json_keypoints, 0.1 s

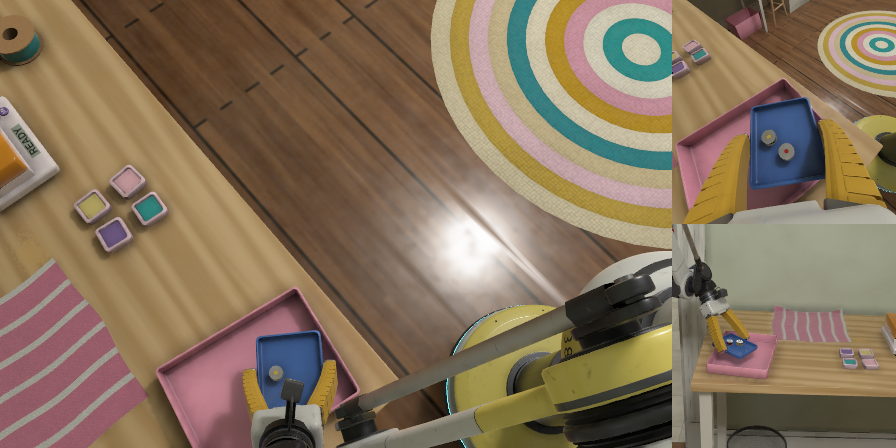R 584 62 71, 10 -61 -79, -98 -18 1, 96. Camera 504 152 964, 3 -35 -94, -100 -8 0
{"arm": {"points": [571.8, 135.2, 165.8, 641.2, 73.0, 70.6, 527.2, 51.8, 72.0]}}

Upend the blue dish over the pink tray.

{"arm": {"points": [580.6, 125.5, 182.6, 637.4, 71.4, 77.8, 533.7, 57.8, 80.8]}}
